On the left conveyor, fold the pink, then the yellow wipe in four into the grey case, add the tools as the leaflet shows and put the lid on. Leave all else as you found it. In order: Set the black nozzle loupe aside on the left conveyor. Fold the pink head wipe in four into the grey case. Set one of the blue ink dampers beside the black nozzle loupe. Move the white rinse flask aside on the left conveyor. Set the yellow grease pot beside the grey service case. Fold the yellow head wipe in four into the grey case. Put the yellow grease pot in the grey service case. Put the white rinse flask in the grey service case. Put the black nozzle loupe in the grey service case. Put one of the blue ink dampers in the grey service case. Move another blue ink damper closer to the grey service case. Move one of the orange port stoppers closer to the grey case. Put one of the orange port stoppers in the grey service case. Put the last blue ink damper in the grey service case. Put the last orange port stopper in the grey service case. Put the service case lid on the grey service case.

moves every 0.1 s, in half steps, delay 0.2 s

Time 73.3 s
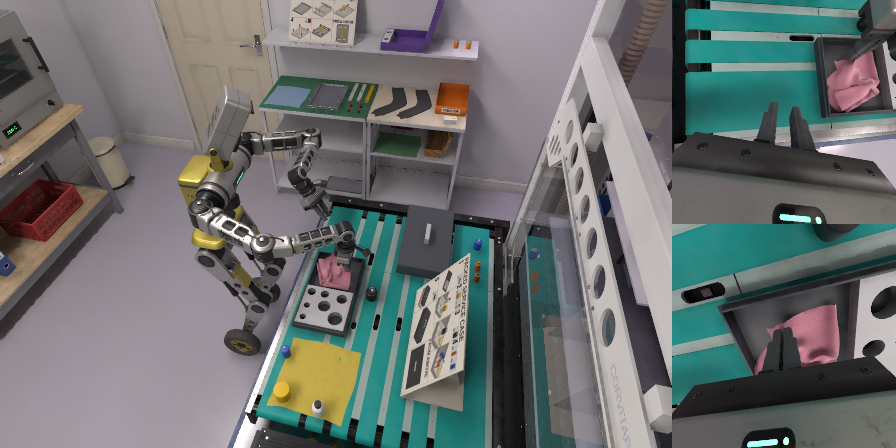C546 R500835506502600499475500403002e429783491 L481816559551581471451500413018e463778646

R485466460498500495500
R485470456
R484474453499500497500
R484478453500500496500 L500500500
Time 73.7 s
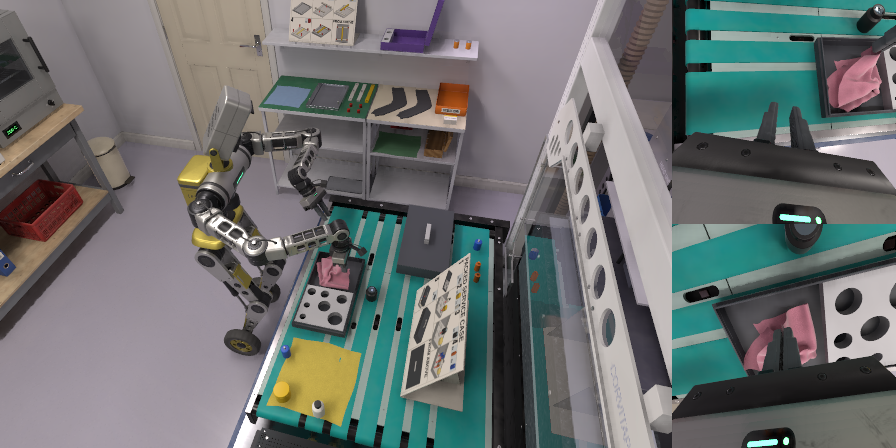C546 R497827498507600498475500403002e424779485 L481816559551581471451500413018e463777646

R483486451498500495500
R484494449
R486502450499500497500
R486510450498500495500
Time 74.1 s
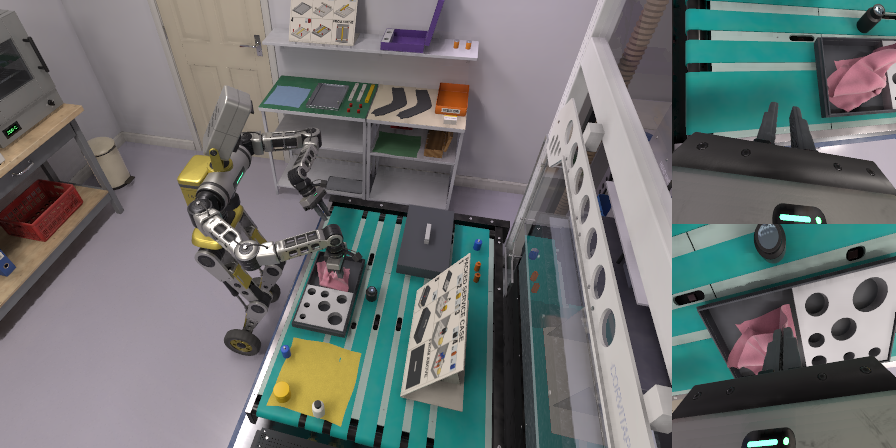C546 R494823488510600497475500403002e419778478 L481816559551581471451500413018e463777646

R486514448498500495500
R487512452500500496500
R492508470499500497500
hold
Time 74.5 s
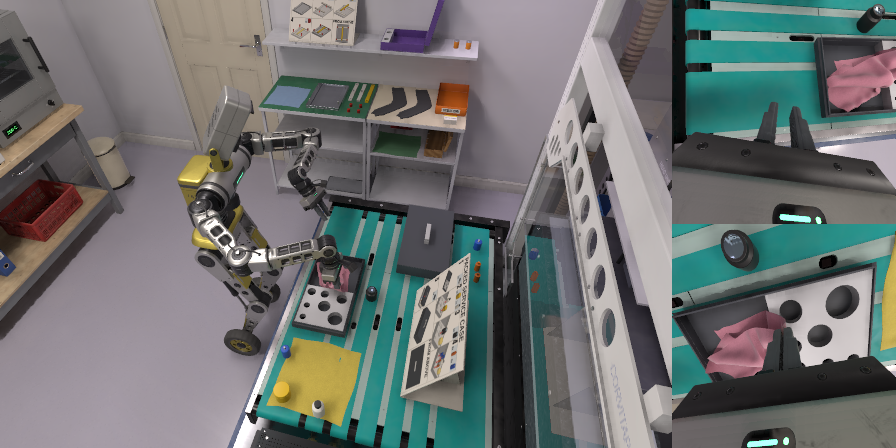C546 R491824477513599497475500403002e413779473 L481816559551581471451500413018e463777646

hold
hold
hold
hold
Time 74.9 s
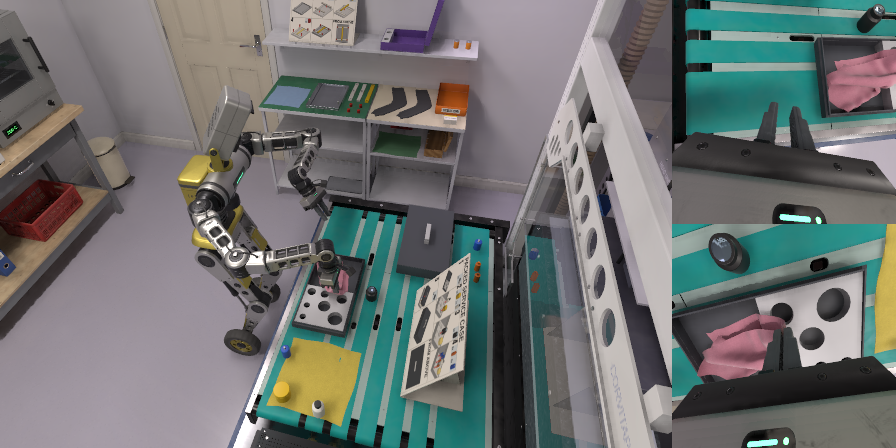C546 R490825474513599496475500403002e411779472 L481816559551581471451500413018e463777646

R500500500 L513508457497504497516
L524518412496508494500
L527522392496510494500
L529520392495510491500
L528520394495510491500
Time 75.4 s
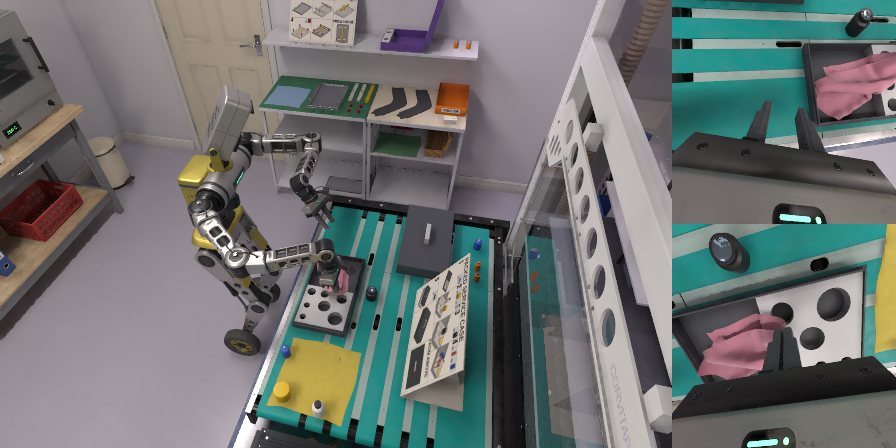C546 R490825474513599496475500403002e411779472 L484818548552579468448500415034e464779639

L528520394494510493500
L528520394494508493500
L526524400496506494500
L521540420
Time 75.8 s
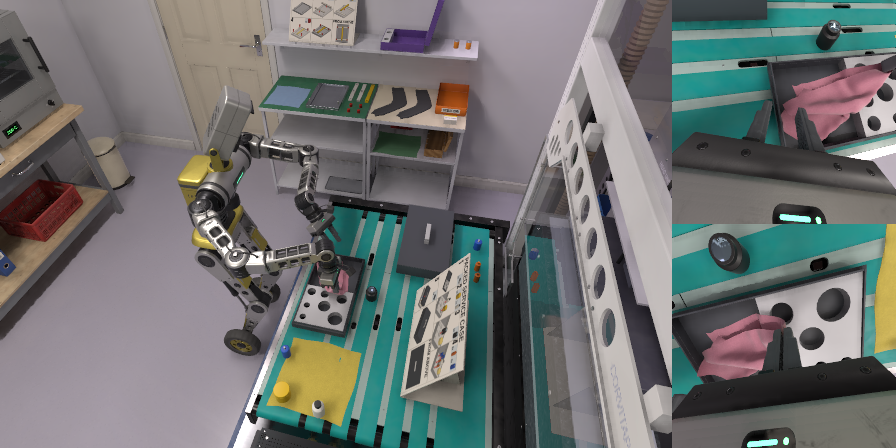C546 R490825474513599496475500403002e411779472 L491823525553576462442500418034e461782620

L515556443
L507560470
L502554490
L500542500
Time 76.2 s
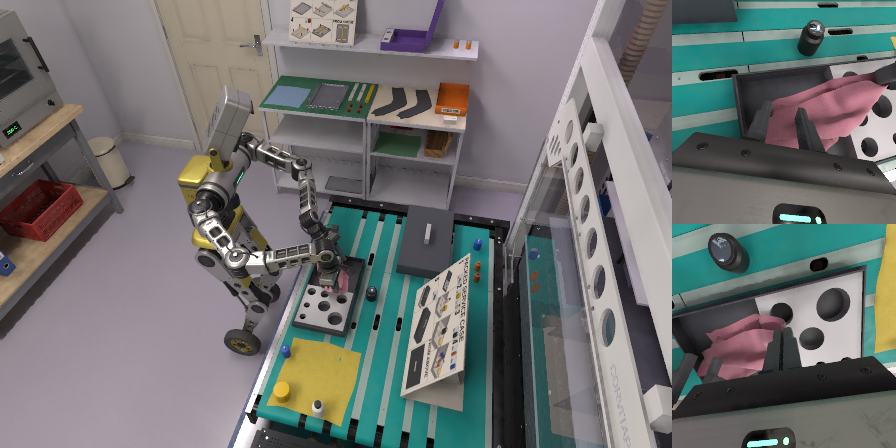C546 R490825474513599496475500403002e411779472 L495832510554574461441500419034e454787603

L500532500
L501518498
L503506499500500500490
L500504500
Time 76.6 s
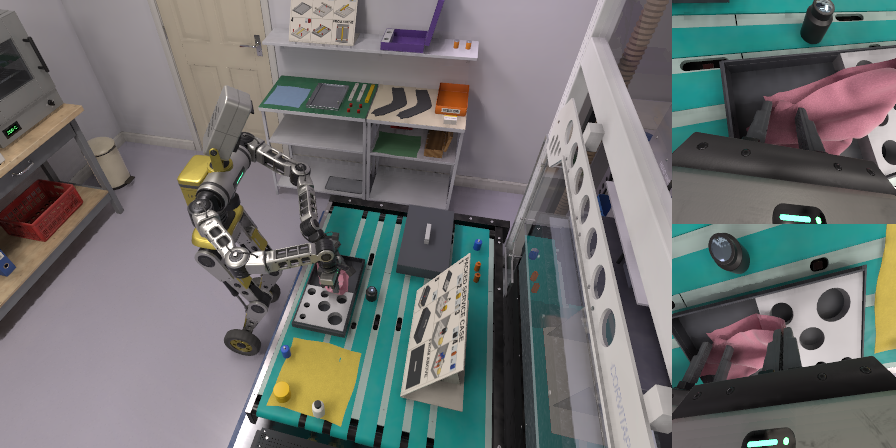C546 R490825474513599496475500403002e411779472 L495841509554574460441500419034e452792602

L498504504501500503490
L501504503501500503490
L504502502500500500493
L502502501500500500493
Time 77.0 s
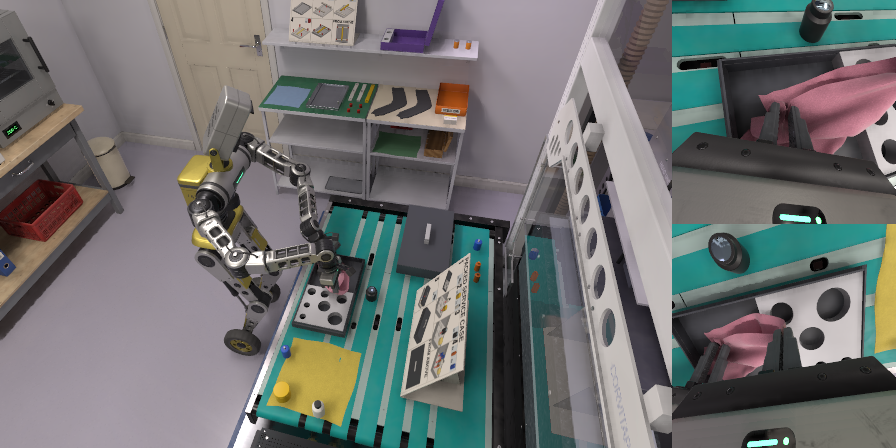C546 R490825474513599496475500403002e411779472 L495841509554574460440500420014e452792602

L499504502502500501495
hold
L502504501
hold
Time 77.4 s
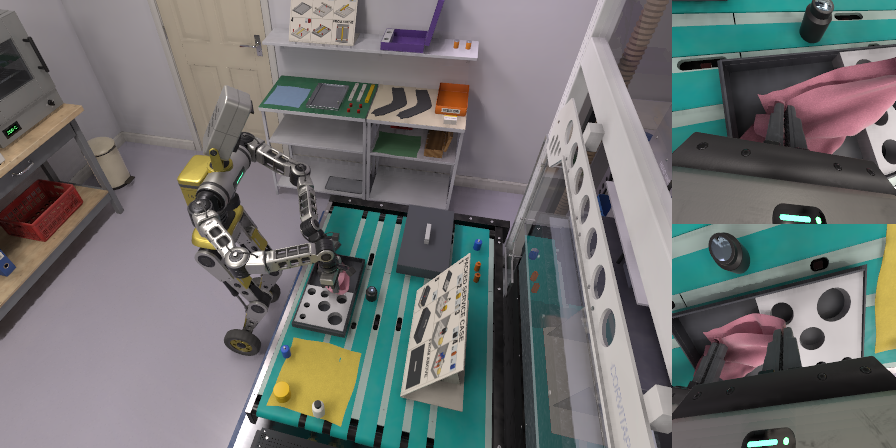C546 R490825474513599496475500403002e411779472 L495841509554574460440500420003e452792602

L502504501
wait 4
R495484502 L500468509
R489468506 L498430519
R485458509501502498500 L496406523500498500500
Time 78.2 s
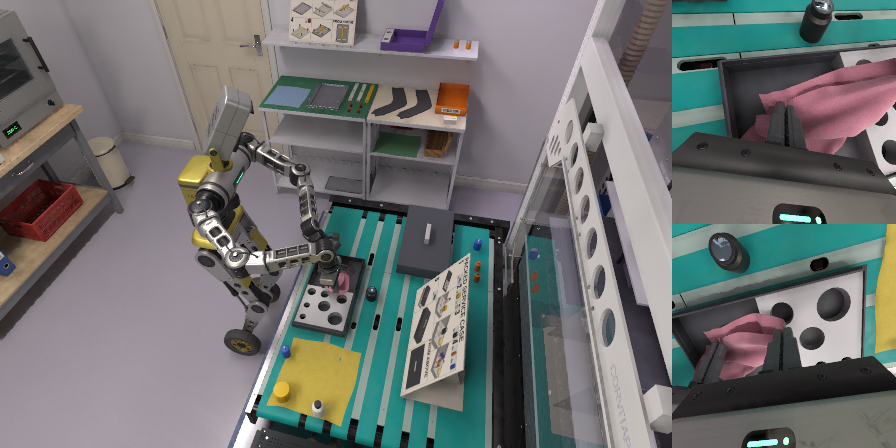C546 R490825474514599496475500403002e411779472 L495841509554574460440500420003e452792602

R485458509502504496500 L494406524
R485452509501506494500 L493408521502498501500
R484444510501508492500 L494410519502496501500
R483432512502508490500 L492412518
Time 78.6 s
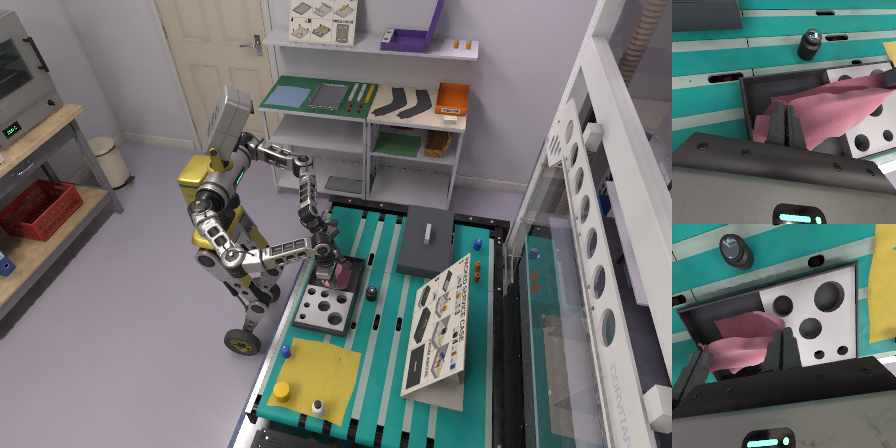C546 R487817476515599496474501403002e409777470 L494823513554574460441500419003e456783607

R483426514502510490500 L488416517502496501500
R483420514503510488500 L487418514502494501500
R482418516503510488500 L487416514
R482418516503510488500e482466496 L487416514500496500500
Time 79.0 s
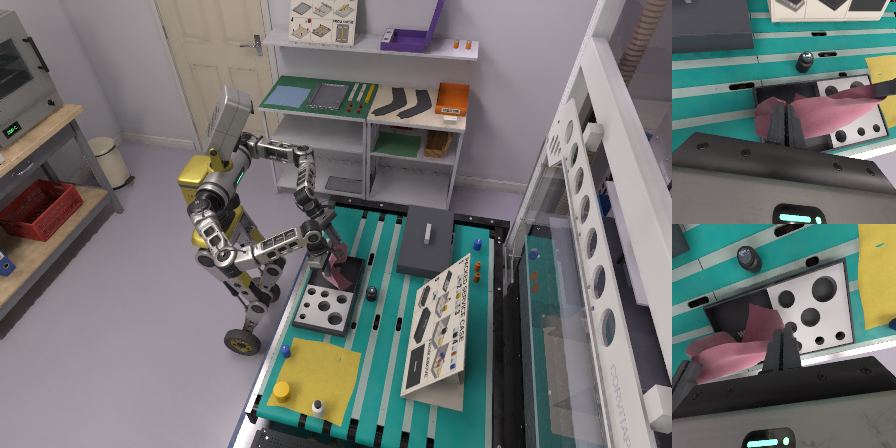C546 R484803478522598497468504405002e405772467 L492804517554575462443500418003e457773609

R482418516503512488500e487466499 L488414517499494502500e490448502
R482416520503512488500 L488414521501494503500
R484420530503510488500 L488416527502496501500
R490436550503510488500 L492434547500496500500
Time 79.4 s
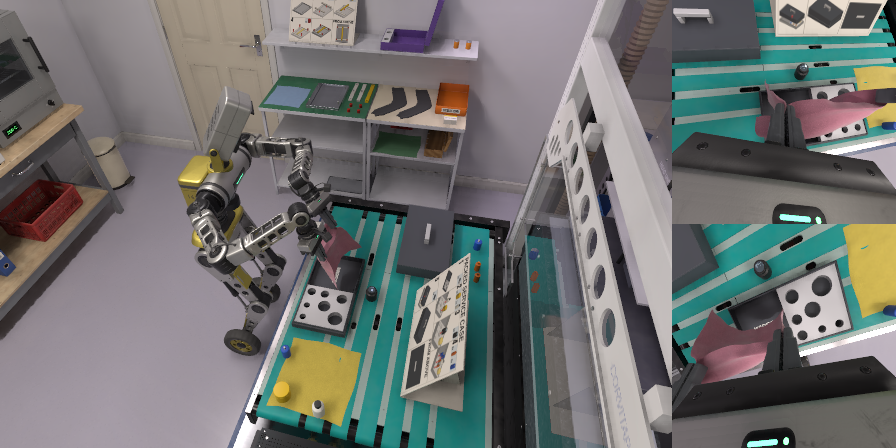C546 R480786482531595497461510408002e401766466 L489786520555575464446500416003e456763610

R495452568506510487500 L498452567500494500500
R502474582506510487500 L505476581
R507492587506510487500 L507492587501496503500
R509502587505510489500 L509502587501494503500
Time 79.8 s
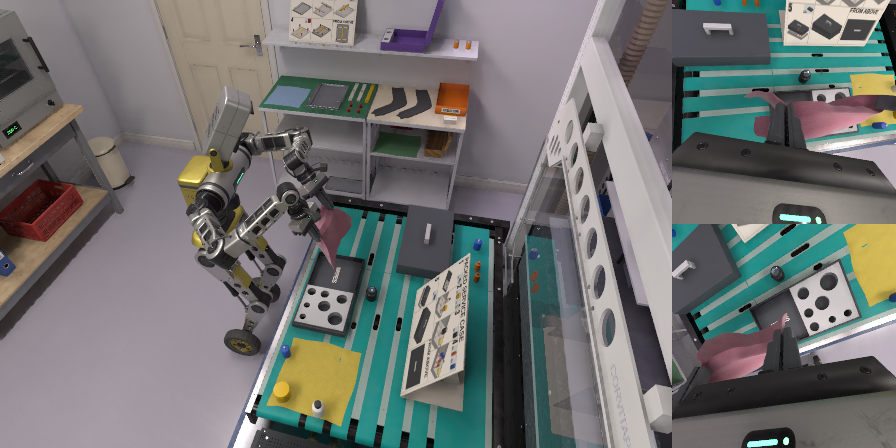C546 R477771492539592497455516412002e402761468 L487771530556575466449500414003e456755616

R507502587505510489500 L510502586502494501500
R508502585506508487500 L508502585502496501500
R507502582508508488500 L507502582502496501500
R508502580507508490500 L508504580502494501500
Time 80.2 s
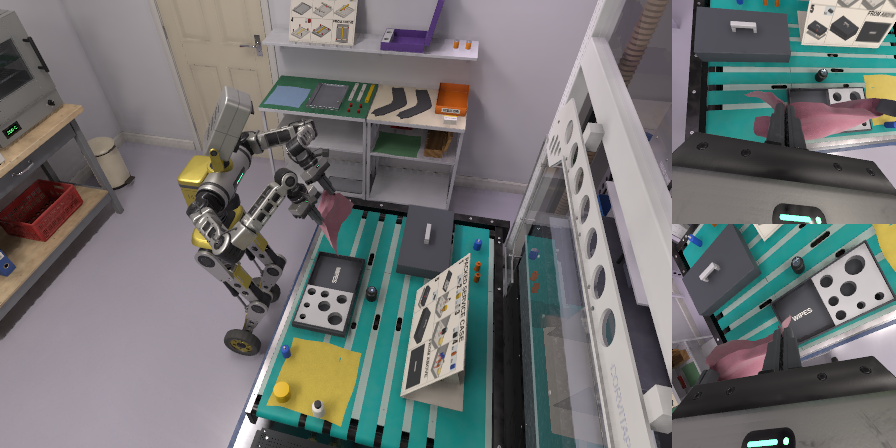C546 R479770511547588496450523417002e407760472 L489770549557576469452500412003e460756633

R507502578505508489500 L507502576
R508502574503506493500e530486531 L506502573501498503500
R507500571504504495500e530482536 L507502571
R506500569 L506502569500498500500
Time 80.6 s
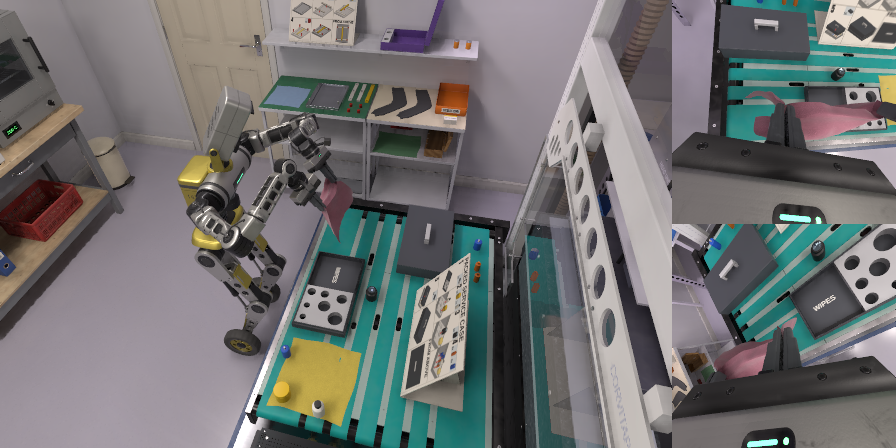C546 R480771528554584497447531421002e414758477 L490771566558576471455500411003e461759648

R505502562 L505502562
R503502537 L503502537
L501500512
hold
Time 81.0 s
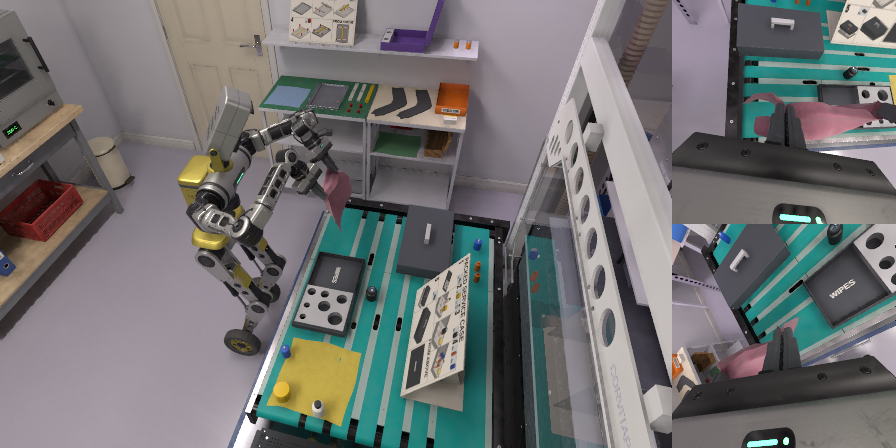C546 R481771543556583498447534422002e420755486 L491771581558576471455500411003e459762661

hold
hold
hold
hold
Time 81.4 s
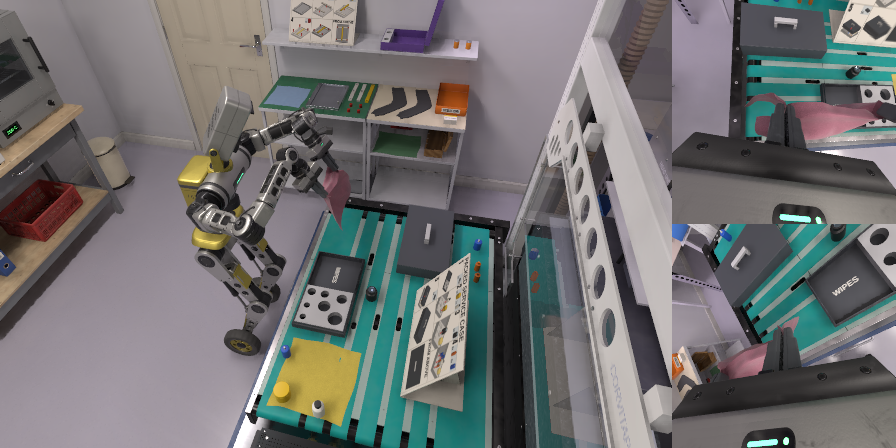C546 R482771544556583498447534422002e421755486 L491771582558576471455500411003e458762662

hold
hold
hold
hold
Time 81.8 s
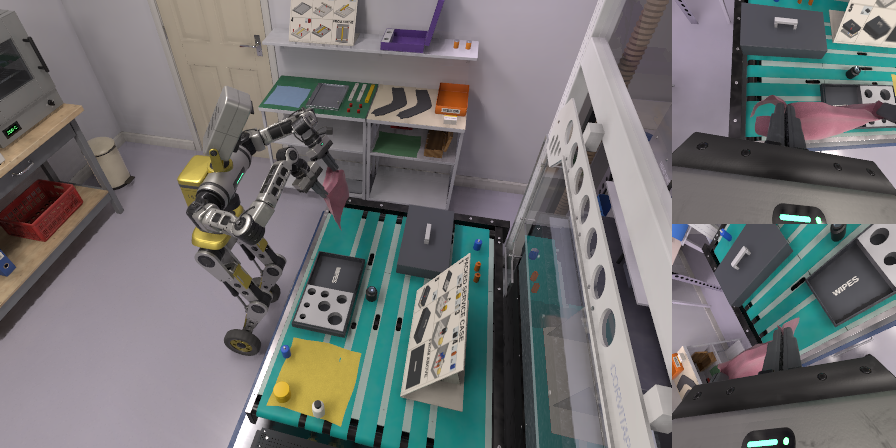C546 R482771544556583498447534422002e421755486 L491771582558576471455500410003e458762662

hold
hold
hold
hold
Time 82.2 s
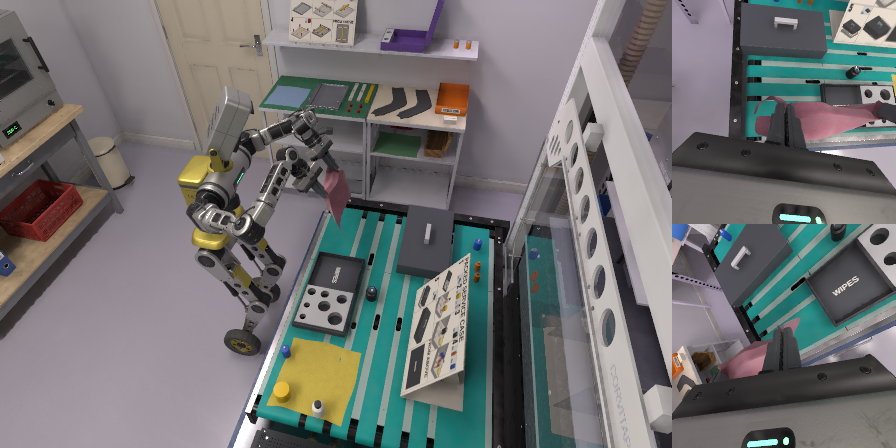C546 R482771544556583498447534422002e421755486 L491771582558576471455500410003e458762662

hold
hold
hold
hold
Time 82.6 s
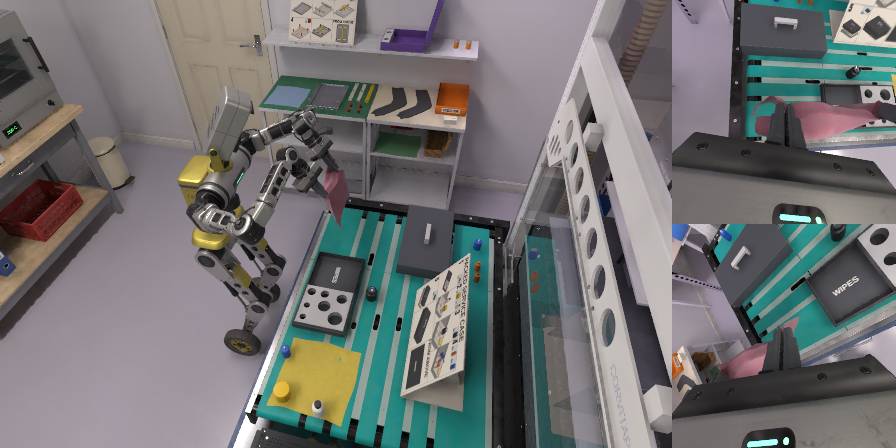C546 R482771544556583498447534422002e421755486 L491771582558576471455500410003e458762662

hold
hold
hold
hold
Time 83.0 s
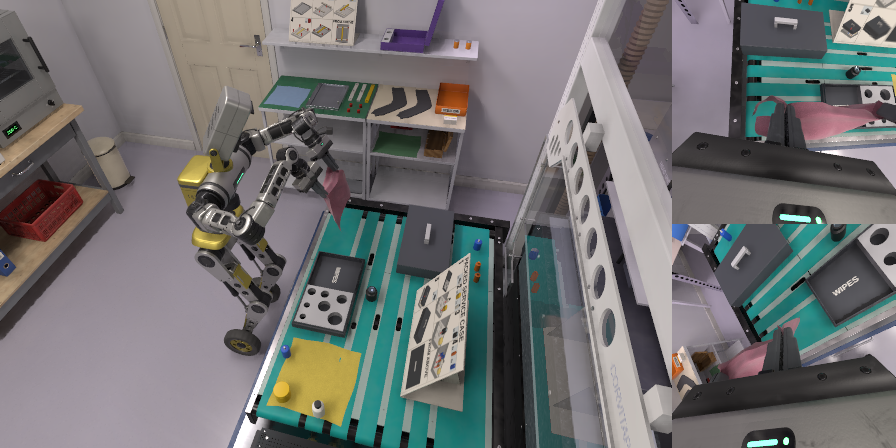C546 R482771544556583498447534422002e421755486 L491771582558576471455500410003e458762662

hold
hold
hold
R497500501 L497502501
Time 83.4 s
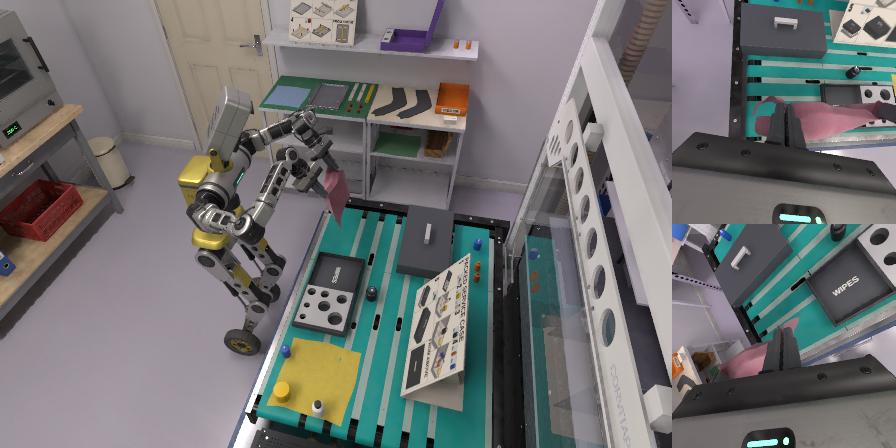C546 R482771544556583498447534422002e421755486 L491771582558576471455500410003e458762662

R478504505503504499500 L481506509
R458508510505506498500 L460510515
R448512514505508498500 L447510520500498500500
R443514514507510499500 L444512521500498500500
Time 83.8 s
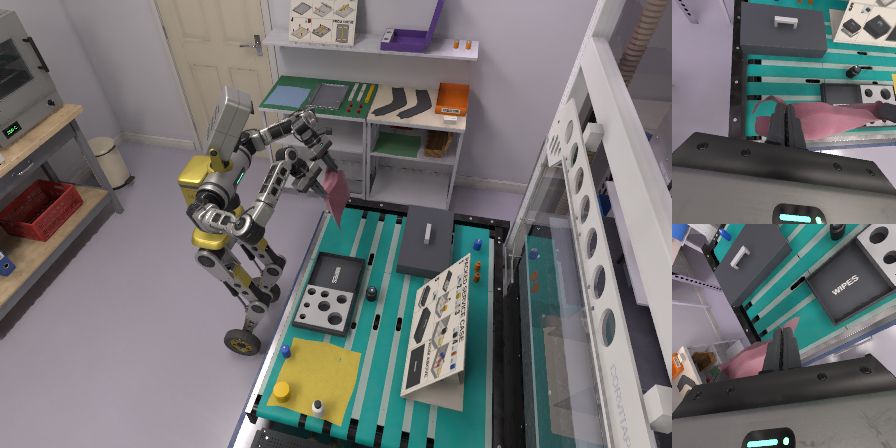C546 R480772544556583498446534423002e421755486 L490772583558576471455500411003e458762663

R441514515507510499500 L444514521
R441516515509510500500 L443516520500498500500
R442522516509510500500 L444524521
R446532513509510500500 L449534521e488496521
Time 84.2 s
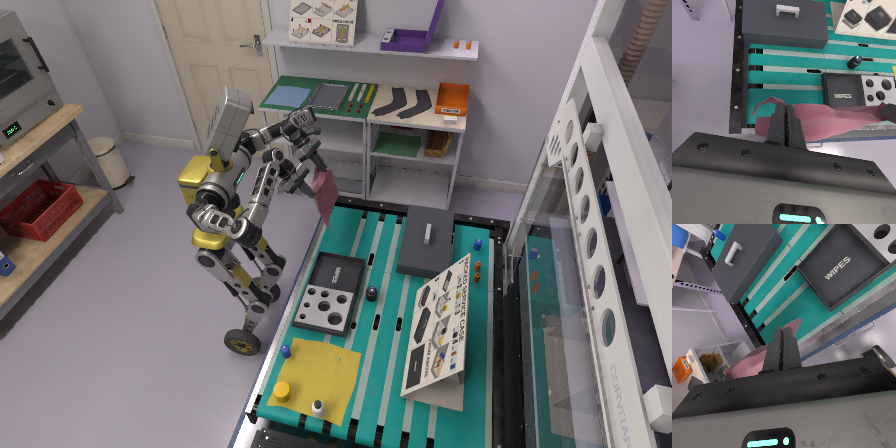C546 R468774547557582498442539429002e418755483 L478774587558576471456500410003e457763667

R460548510507510499500 L462548516500498500500e487496529
R478562505507510499500 L478560510e493510521
R497570501509510500500 L498568504
R515570496510510498500 L514570498498500499500
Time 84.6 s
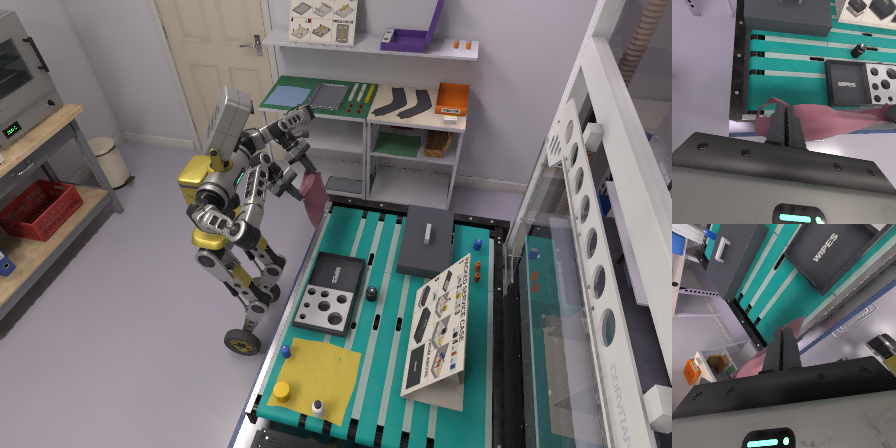C546 R457781550559581499437544436002e418757482 L467781591559575472457500410003e454762672

R530564492510510498500 L531566494499498497500
R543558489510510498500 L544558491
R555550485507508499500e496532489 L552550486
R560544483505506498500 L560544483
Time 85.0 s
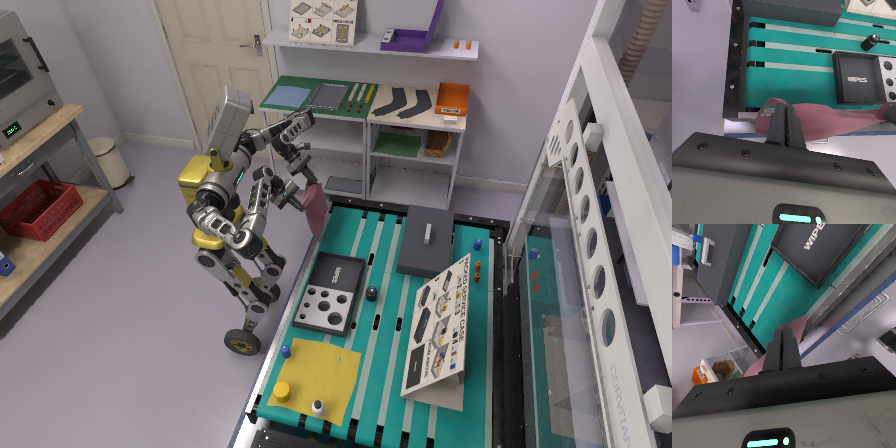C546 R459796550559580500433549444002e418765479 L470796591560575472458500409003e455770674

R563540482 L565540483
R565540483 L565538483
R565538483 L565540483
R565538483 L567538484
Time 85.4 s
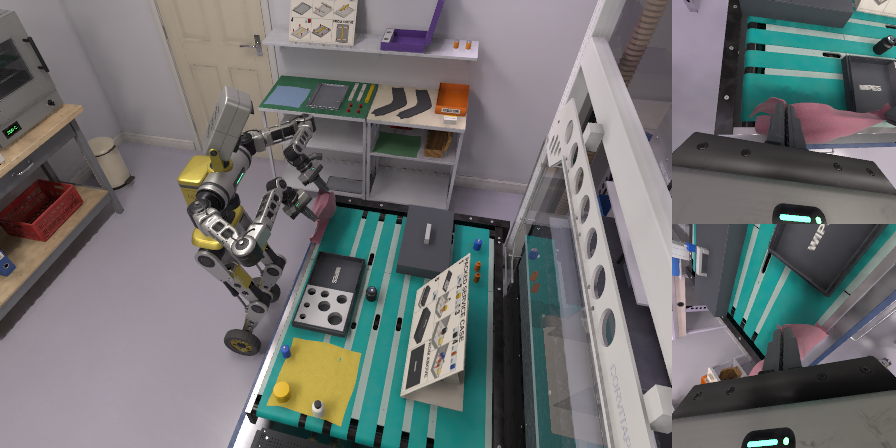C546 R471806547560580500431552449002e418773478 L482806588560575472458500409003e456777674

R566538481 L565538483
R566538481e509514509 L565538483
R565538483 L565538483
R565536483 L565538483
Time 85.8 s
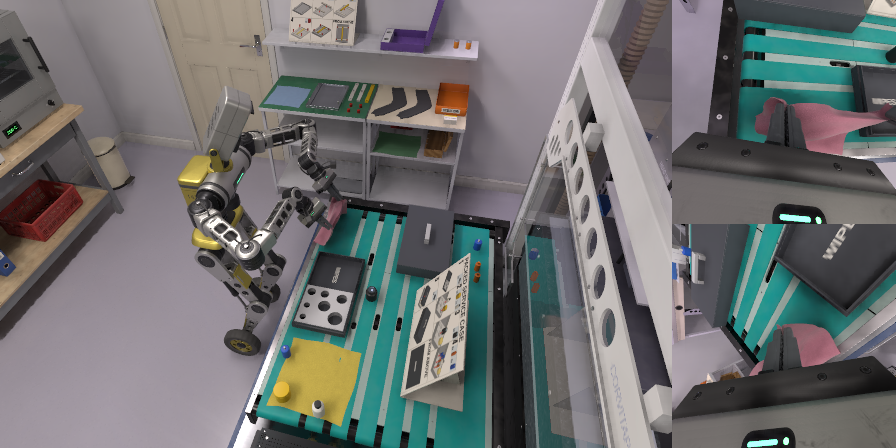C546 R485815543560580501431552449002e419778479 L496815584560575472458500409003e457782671

R563536482 L565536483
R563534482 L565534483
R562532484 L562534484
R562532484 L562534484
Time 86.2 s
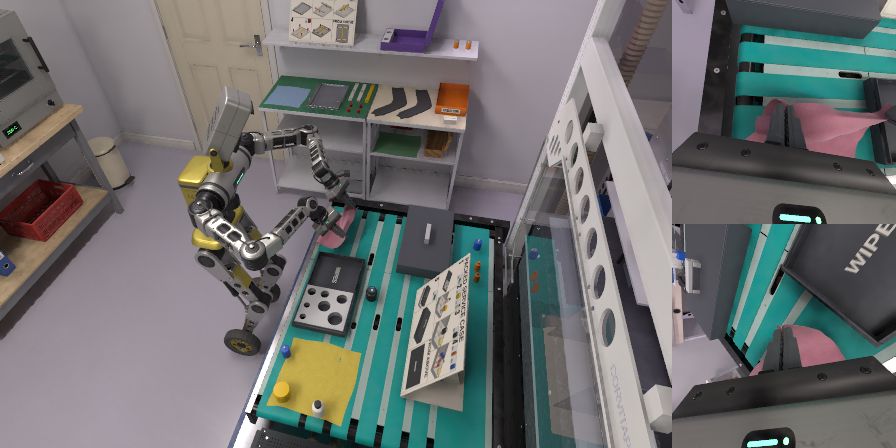C546 R499823539560580501431552449002e422782482 L510823581560575472458500409003e459787666

R562530484 L560532483
R559530485 L559532485
R557528486 L558532484
R557528486 L555528485
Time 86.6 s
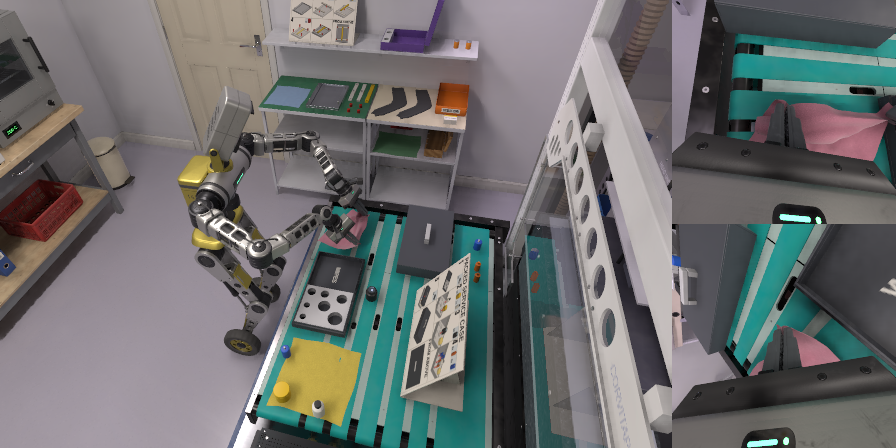C546 R512831536560580501431552449002e426786487 L523831577560575472458500409003e460790659

R555526485 L555526485
R552522486 L554526487
R550520486 L552524486
R548518487 L547520488
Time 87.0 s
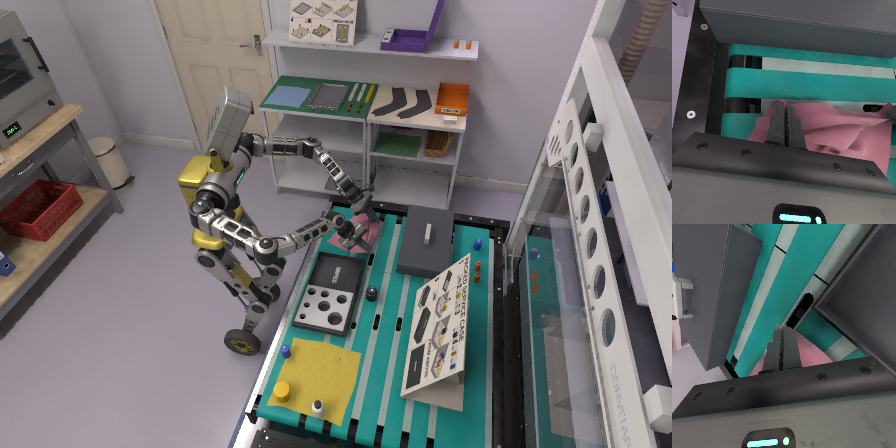C546 R524837533560580501431552449002e430789494 L535838574560575472458500409003e462793650

R530508492 L530510492
R512500499
hold
hold
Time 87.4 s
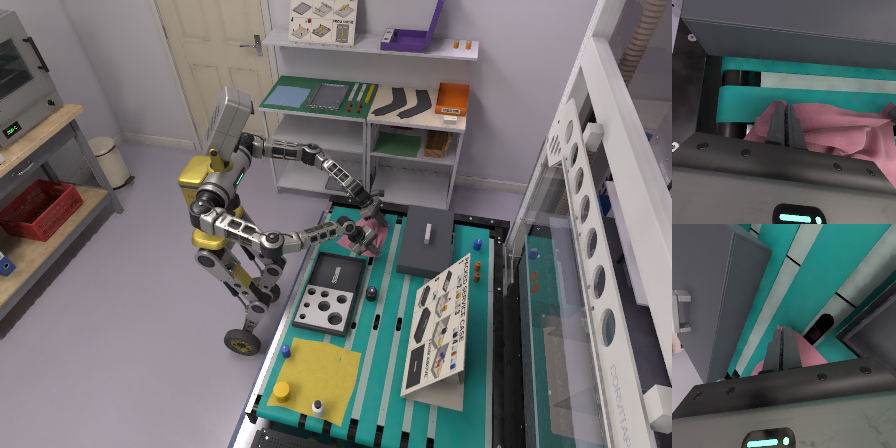C546 R533841531560580501431552449002e434791502 L544842572560575472458500409003e462795640

hold
L500500500500500500532
hold
hold
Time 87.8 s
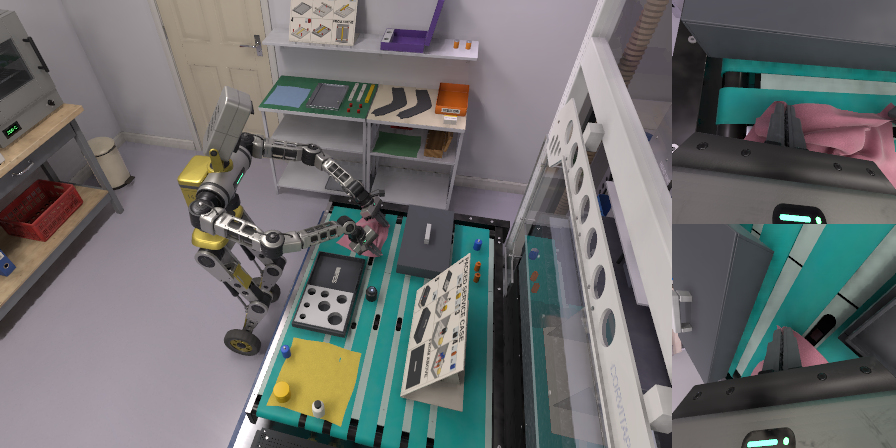C546 R533841531560580501431552449002e434791502 L544842572561574472458500409003e462795640

hold
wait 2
L500496500
L500482500
L497462501
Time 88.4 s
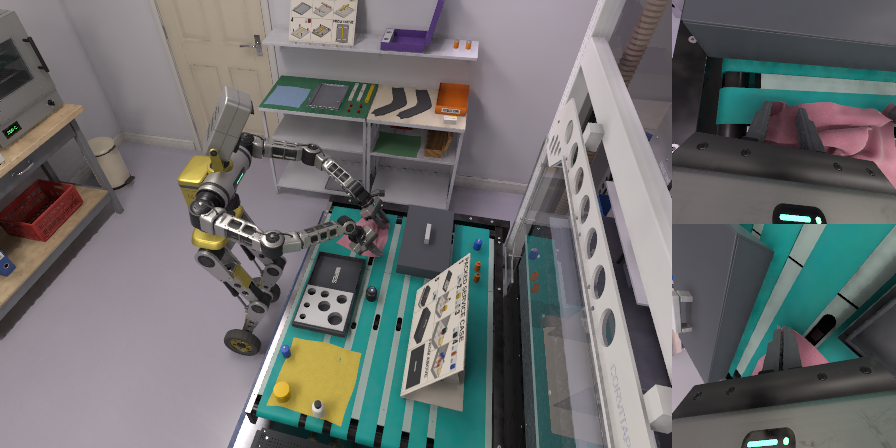C546 R533841531560580501431552449002e434791502 L544842572561574472458500409035e462795640

L484440506501500503500
L467430516502500505500e505458537
L438438531506502511500
L410458543511504520500
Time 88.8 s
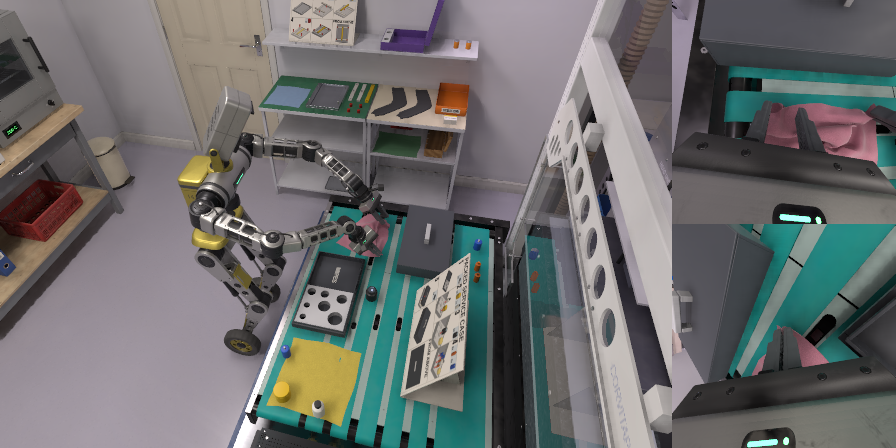C546 R533841531560580501431552449002e434791502 L542832573560575472458500409035e463791643

L400468547512504523500
L405470545510504522500
L438482529507502514500
L477496512
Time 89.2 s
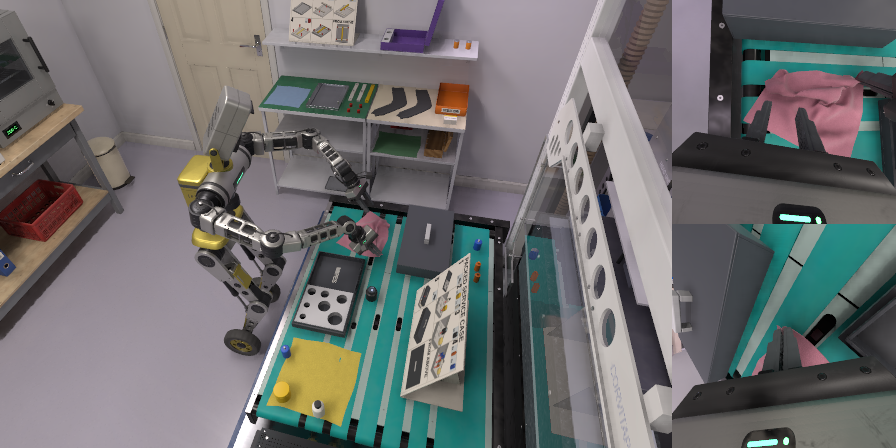C546 R533841531560580501431552449002e434791502 L523823581549584476456500410035e462784656

hold
L500502500501500503500
hold
hold
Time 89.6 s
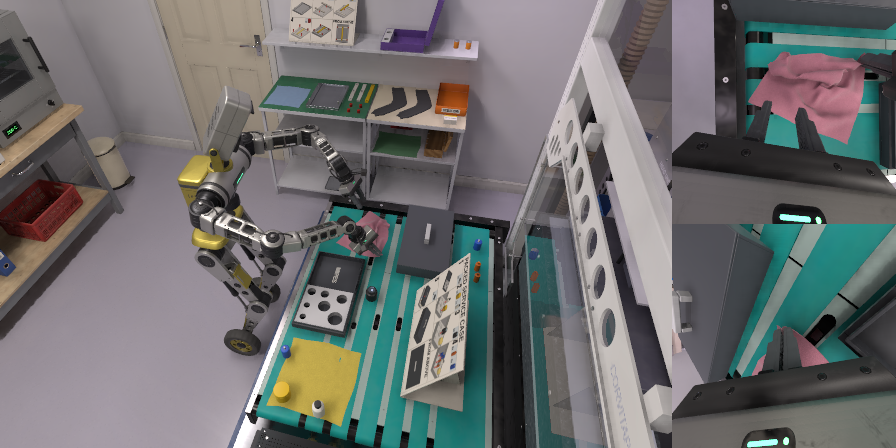C546 R533841531560580501431552449002e434791502 L518821584545586478455500410035e461782660

R500496500500500500524 L508506501505506504500
R500494500 L515512505507510510500
L519514506509512513500
R500496500 L518514508509512513500
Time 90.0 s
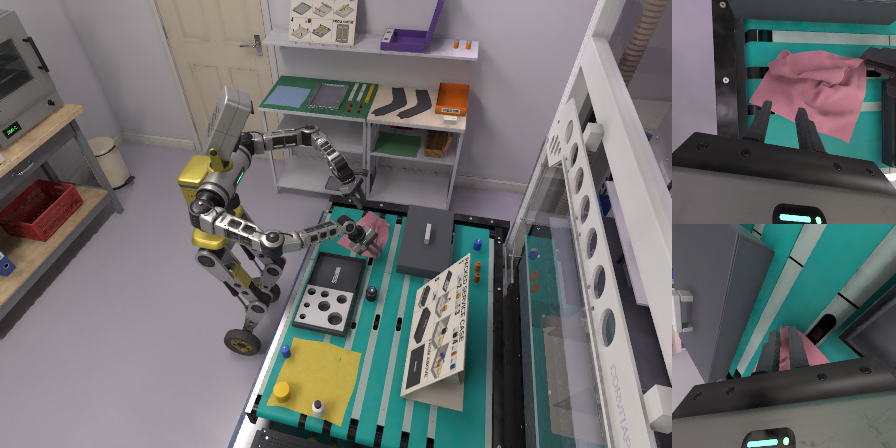C546 R533840531560580501432552449026e434791502 L519822584542588479453501412035e461782659

R500484500 L518514508508512512500
R500468500 L518514508508512512500
R494446504 L518514508508514512500
R482436510498498504500 L516514507508514512500
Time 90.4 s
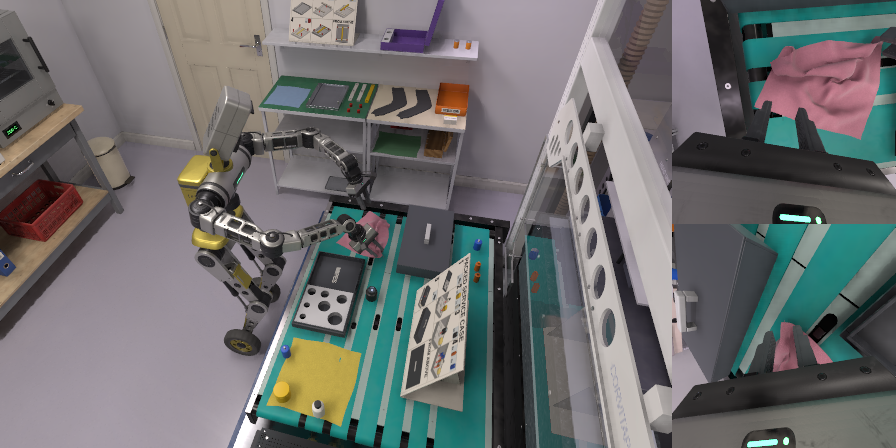C546 R533838531560580501431552449026e434790502 L523825586532593481445501416035e462782655

R459454523494490519500 L517514506508512512500
R433482540489482534508 L517512506508512512500
R420500550487478543500e508474517 L511508505
R416506550489476543500e511476520
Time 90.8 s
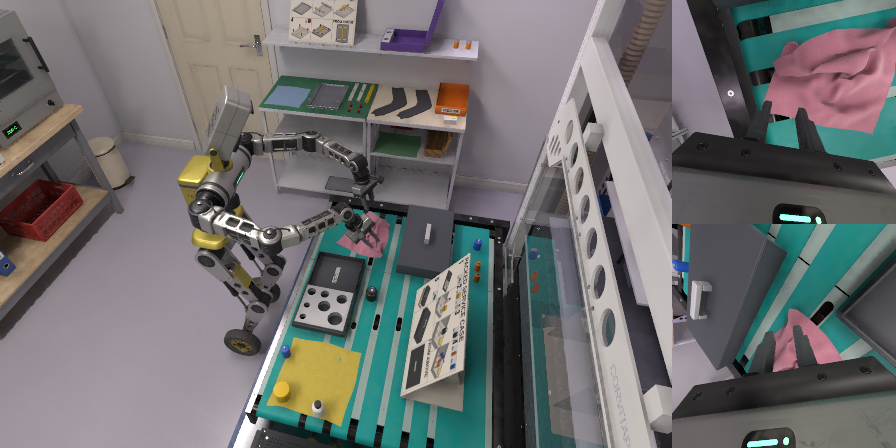C546 R527827534553585501430544444026e434784500 L527828587521596484437500422035e463782647

R414510549491474544500 L501500503
R412510548493472545500
R414510549495472546500
R419508547496474542500
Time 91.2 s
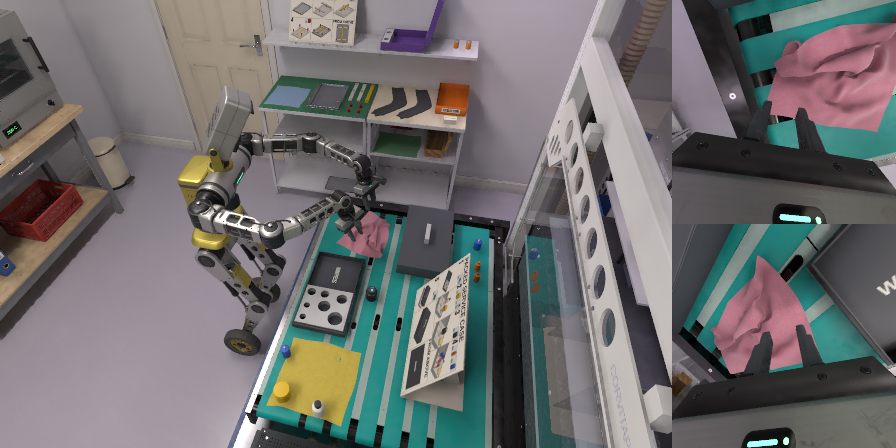C546 R509828544524597500432517429034e435779504 L528829588519597484435500424035e464781644

R449504530498484528500
R480502511
hold
hold
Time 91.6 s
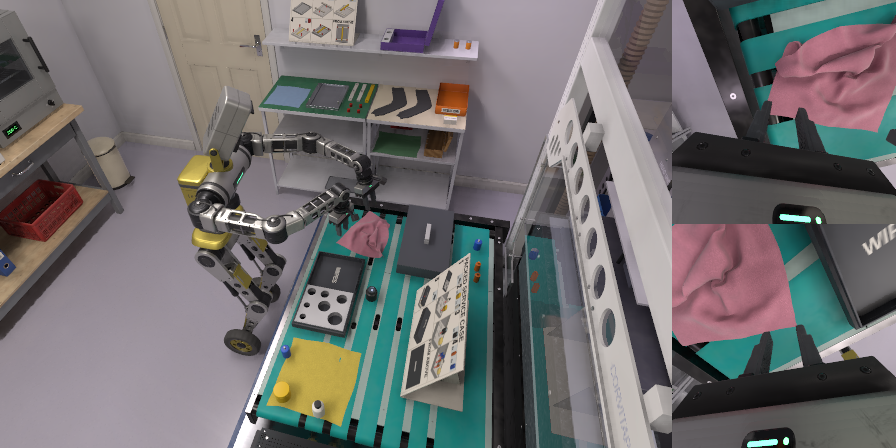C546 R496829552500600500441500419034e437779509 L528829588519597484435500424035e464781644

R502532501 L500532500
R502562501 L500560500
R500566500 L500566500
R500550500 L500550500
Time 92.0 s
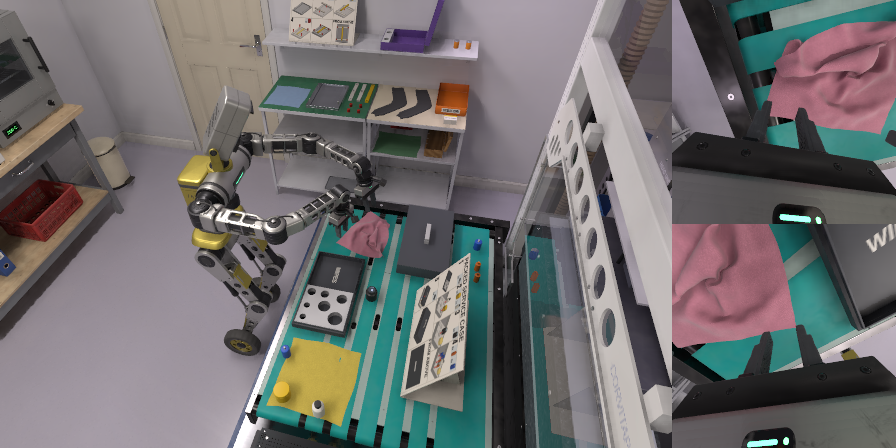C546 R495834552500600500441500419034e437780509 L527833588519597484435500424035e463782644

R500536500 L500536500
R500528500 L501528498
R503516499 L501516498
R504506500500500500489 L500506496500502500489
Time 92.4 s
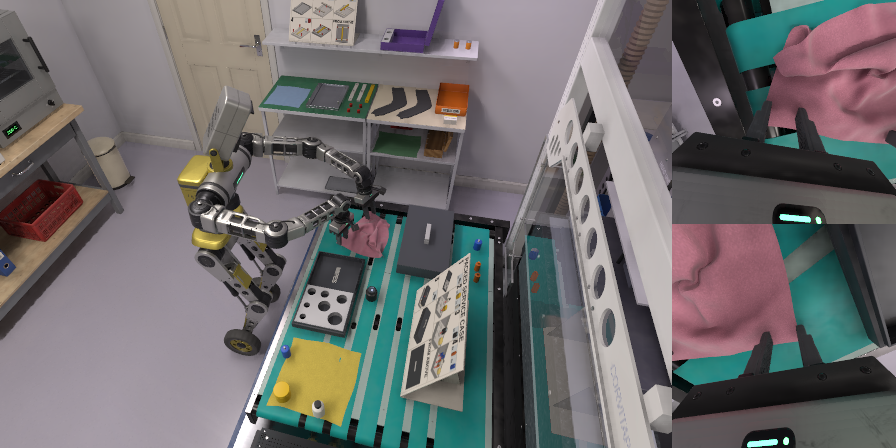C546 R495844552500600500441500419034e437786510 L528843588519597484435500424035e463788644

R506506505 L494506493
R506506511500500500490 L489506491502500501490
R508506512 L489506491502500501490
R508506510500500500493 L492506490500500500490
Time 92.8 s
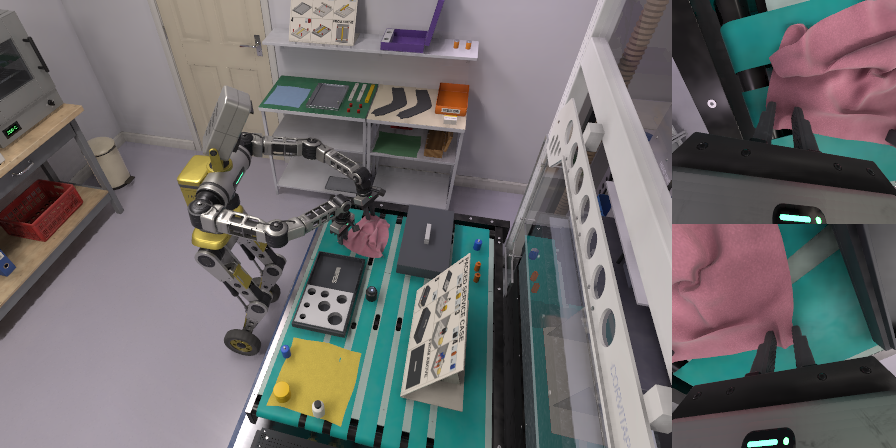C546 R496844553500600500441500419013e437786511 L527844587519597484435500424024e463789643

R507506510500500500493 L494506493500500500493
R502506505500500500495 L495506498499500502493
R503506503 L498506499
R504506502 L501506498
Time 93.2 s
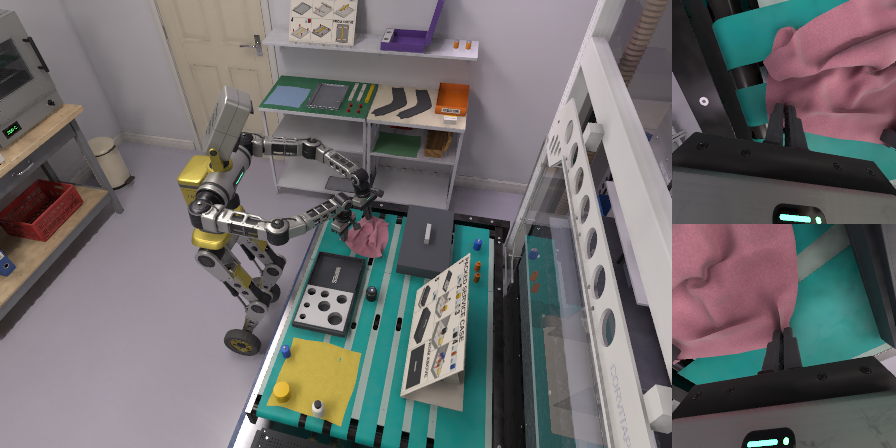C546 R497844555500600500441500419002e438786514 L525844585519597484435500424004e463789644

hold
hold
R514476489500494491500 L500476496498496495500
R528444477498486481500 L500446491496492489500
